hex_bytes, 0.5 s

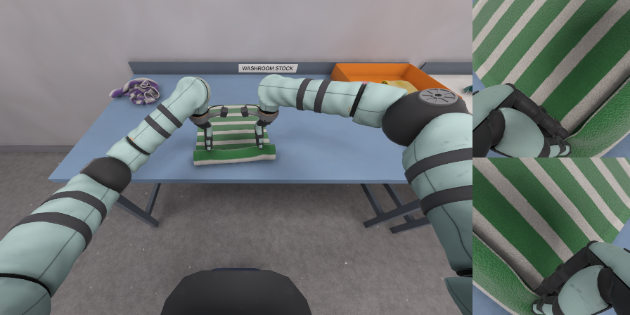R 86 429 381, 4 83 -56, -5 56 83, 0, tips 12 29 105, 18 40 105, 4 42 105. L -97 429 371, 4 83 -56, 5 -56 -83, 0, tips 13 -29 105, 18 -42 105, 4 -37 102. Base. Head 0 40. Camera 1280, 0 80 60, 100 0 0

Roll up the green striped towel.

8068D87E19AC80B7F3FFF7F98127FD8008008008008008008027317E3642804802FFF800800800800800800800800800800800800800800
